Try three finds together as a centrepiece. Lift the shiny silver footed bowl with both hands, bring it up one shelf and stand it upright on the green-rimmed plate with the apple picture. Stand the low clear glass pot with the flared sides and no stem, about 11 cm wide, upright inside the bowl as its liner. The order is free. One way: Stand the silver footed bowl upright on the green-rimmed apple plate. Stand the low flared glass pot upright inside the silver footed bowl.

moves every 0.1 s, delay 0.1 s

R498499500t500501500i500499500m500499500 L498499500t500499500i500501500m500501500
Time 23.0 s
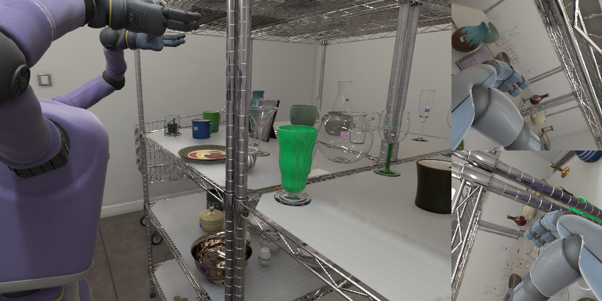C513 R469461428552483584581540458082t517489604i526592607m507592607e425492337 L450460504582484446443473422083t517511604i526408607m507408607e376497567

R499500503501500502500t500511501i500488500m500488500 L498500500500499501500t500489501i500512500m500512500
R500502508502501505500 L497502499499498502500
R501505515504501509500t500513501i500489500m500489500 L497506498498497505500t500487501i500511500m500511500
R503508521505501513500t500506500i500496500m500496500 L496510497498495508500t500494500i500504500m500504500
R504510524506501516500t500505500i500495500m500495500 L495511497497494509500t500495500i500505500m500505500
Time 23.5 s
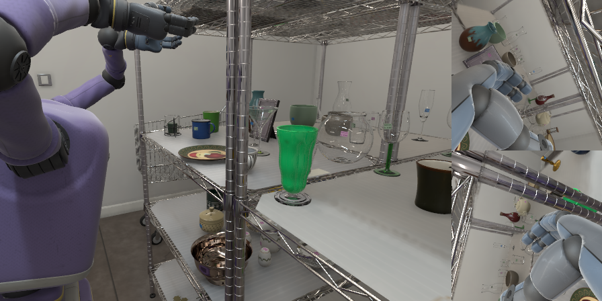C513 R470464433555486582575552459060t517503606i526579607m507579607e424486341 L450463504586489450449467420060t517497606i526421607m507421607e376495566

R504511526507501517500t500504500i500497500m500498500 L495512496497494510500t500496500i500503500m500502500
R503512526507502518500t500512500i500492499m500495500 L495515496496494510500t500488500i500508500m500505500
R503513525507502518500t500504500i500497500m500499500 L495516496495494510500t500496500i500503500m500501500
R502513523506501518500t500497500i500500499 L494517496495495510500t500503500i500500499
R502513522506501518500i500502500 L495517495495495510500i500498500
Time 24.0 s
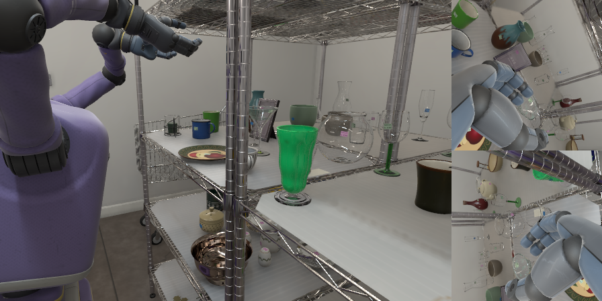C513 R473471447561495579551578465049t517509606i526574607m507574607e425474352 L448472502592502460466453419049t517491606i526426607m507426607e379492561

R502513521505501519500i500501500m500501500 L495518494494494510500i500499500m500499500
R501513520505501519500 L495520494493495510500e505497493
R501514519505500519500 L494522494493495510500e500494495
R500515518505500518500 L494523494492495510500e498493496
R500515516505500518500 L494525493491495510500e498493495
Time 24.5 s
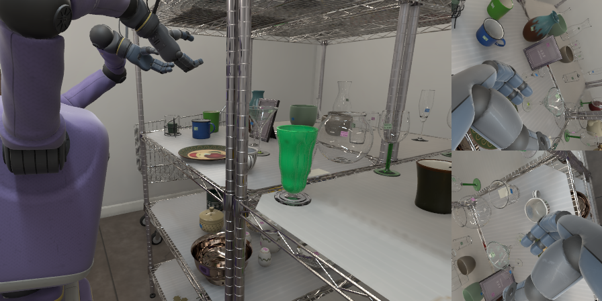C513 R475480458562509578520594474054t517505606i526575607m507575607e430470362 L446484499594515468484438423054t517495606i526425607m507425607e380489558

R499515514504499519500 L494527493491495510500e501498497
R499517513504499519500 L494528493491495509500e506503497
R498518511505499519500 L494530493490495509500e504502498
R497518510505499518500 L494531492489495509500e503502499
R496518508505498518500 L493532492488494509500e507508500
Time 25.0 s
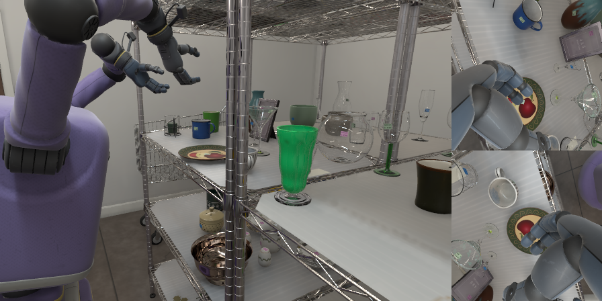C513 R474490464555523580486597482054t517505606i526575607m507575607e437472366 L443501495593525473503423436054t517495606i526425607m507425607e381488556

R496519506506498518500 L494535492487494508500e511514501
R496521504506498518500 L495537491487494508500
R495522502507497518500 L494537491486494508500
R494522500507497518500 L494539491486493507500
R494523498507498518500 L494540491485493507500
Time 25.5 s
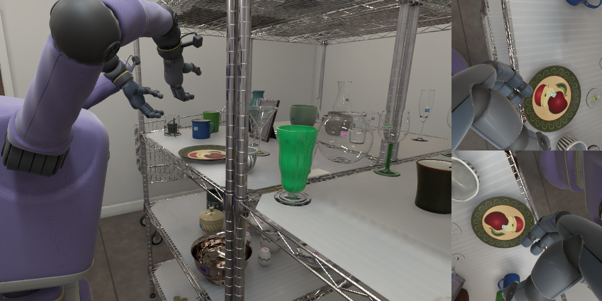C513 R472504467541530586451587493054t517505606i526575607m507575607e446481363 L440524490592533477523411461054t517495606i526425607m507425607e388497557

R493524496508498517500e516528487 L494541491485493507500
R492525494509498517500 L495542491484492506500
R493526492510499517500 L496542491484491506500
R492526491510500516500 L496542491484491506500e510539504
R491526490510500516500 L496542492484491506500e508542504
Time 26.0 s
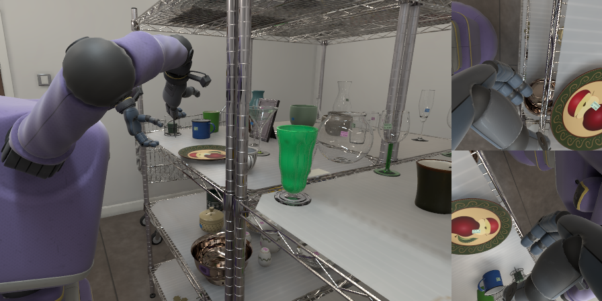C513 R468517463532526591429570505054t517505606i526575607m507575607e451497354 L439545486591537481536407490054t517495606i526425607m507425607e394514559

R491526489510501516500 L497541492484490506500
R492527488510502516500 L498541493485490505500
R492527487510503515500 L498539493485490505500
R492527487511503515500 L499538494484490505500
R492527487511504515500 L500538494484489505500
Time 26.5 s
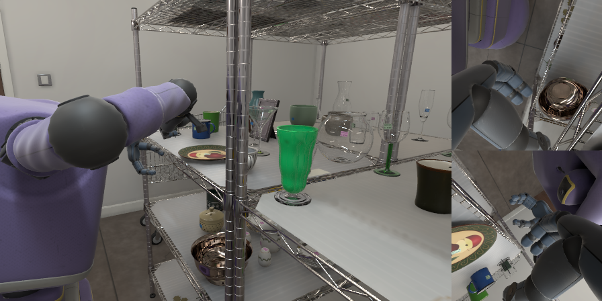C513 R464533456530515594411541522054t517505606i526575607m507575607e449516342 L438570482590542487544415528054t517495606i526425607m507425607e395535560

R493527486510505516500 L501537494485489506500
R493527486509506516500 L502536495485489506500e490535502
R493528486509506515500 L502534496485489505500
R494528486509507515500 L503533497486489505500
R495527486508508515500 L504531497486490505500
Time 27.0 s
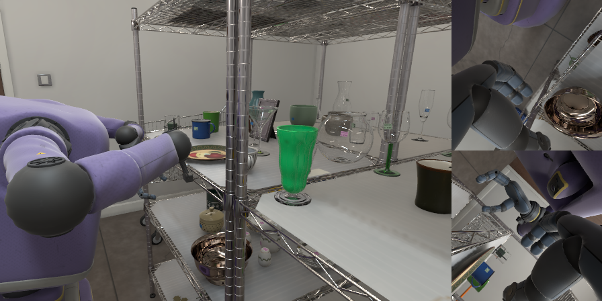C513 R461548449537509592407512536054t517505606i526575607m507575607e440533333 L440588479587548492544430556054t517495606i526425607m507425607e390555561

R496527486507508516500 L505530497486490505500
R496527487506509516500 L505528498486489506500e485526499
R497527488506510515500 L506526499486489506500e486523498
R498528488505510515500e485511494 L508525500486489505500e486522498
R499528489504510516500 L509524501486489505500
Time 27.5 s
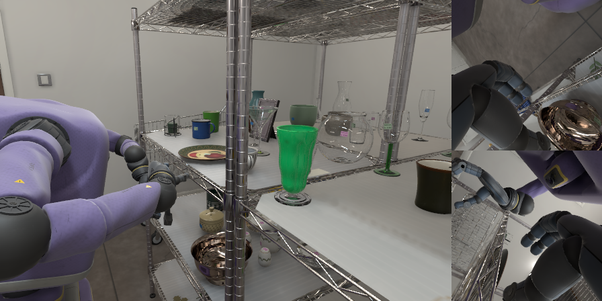C513 R460563442550511586417480551054t517505606i526575607m507575607e429542328 L443604478583556496536452580054t517495606i526425607m507425607e382570560

R500528489503510516500 L510522501486489506500
R502528490502511516500 L510520502486489506500
R503529491500511516500 L512518502487490505500
R504529493499511515500 L513516504487490505500
R505529494498511515500 L514514504487489505500
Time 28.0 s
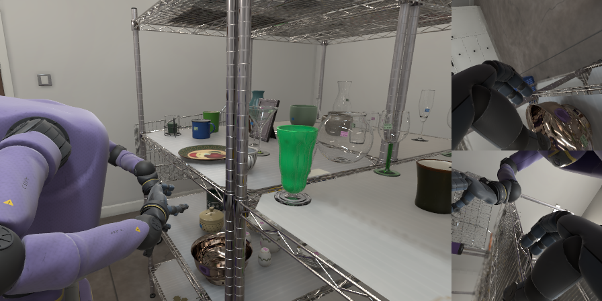C513 R462580436561525575438457566054t517505606i526575607m507575607e421550326 L450616479577564497522478595054t517495606i526425607m507425607e376579557

R507529496497511515500 L515512506487489505500e496507495
R509530497496511515500 L517510507486489505500e499504495
R511531498495511515500 L519508509486489505500
R513533500493512515500 L519506509487489505500
R515533503492512514500 L521502510488489504500
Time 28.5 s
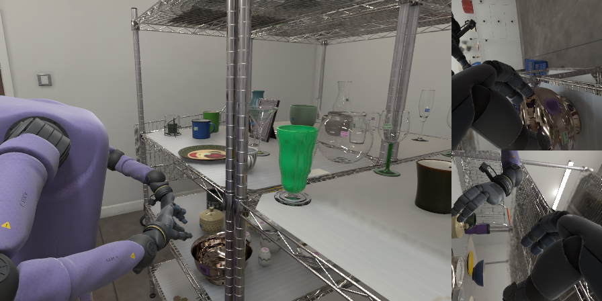C513 R468599434565549558467449580054t517505606i526575607m507575607e417561329 L459622483571571496503503600054t517495606i526425607m507425607e375582554

R517533505491511513500 L522500511487489504500
R518533506490510511500 L523497512488489504500
R519532508489510510500 L524495513489489504500
R516526508490508508500 L520494511491491503500e508497496
R511518507493506506500 L514495509493493502500
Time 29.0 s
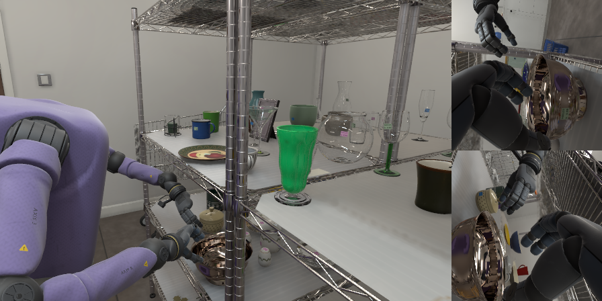C513 R477617437562570535493461592054t517505606i526575607m507575607e420575338 L472621489566575494482524595054t517495606i526425607m507425607e378583551

R505510504496503503500 L507497504496496501500
R501503501498501501500
L499498500
R499498500
hold
hold
